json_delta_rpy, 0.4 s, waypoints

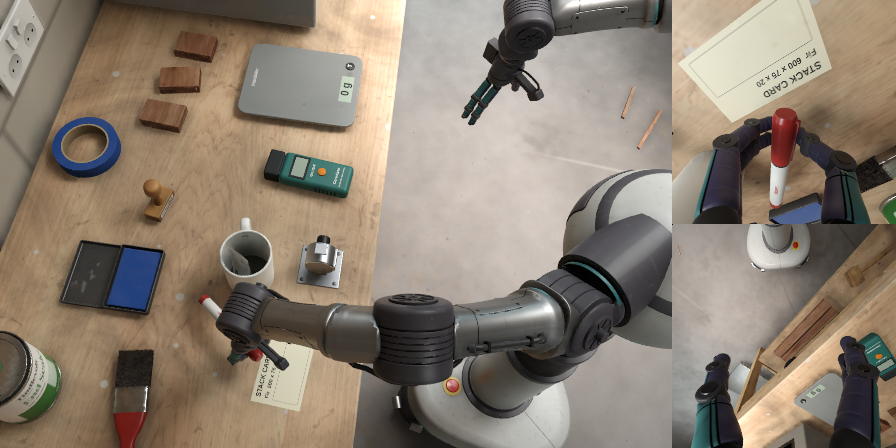R 325 10 1079, 0 0 -100, 0 100 0, 83, tips 0 -50 96, 8 49 97, -8 49 97. L 264 512 931, 4 5 -100, -12 99 4, 12, tips 0 11 95, 8 -11 96, -8 -12 96. Camera 19 583 1848, 33 -29 -90, -60 -80 4

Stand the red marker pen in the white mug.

{"right": {"position": {"x": 0.2, "y": -0.2, "z": -0.1}}, "left": {"position": {"x": 10.9, "y": -8.6, "z": 105.5}, "rotation": {"roll": 8.5, "pitch": 18.5, "yaw": -12.8}, "grip": 0.01, "thumb": {"thumb_x": 0.0, "thumb_y": -16.0, "thumb_z": -7.5}, "index": {"index_x": 0.0, "index_y": 12.9, "index_z": -5.0}, "middle": {"middle_x": 0.0, "middle_y": 13.7, "middle_z": -6.1}}}
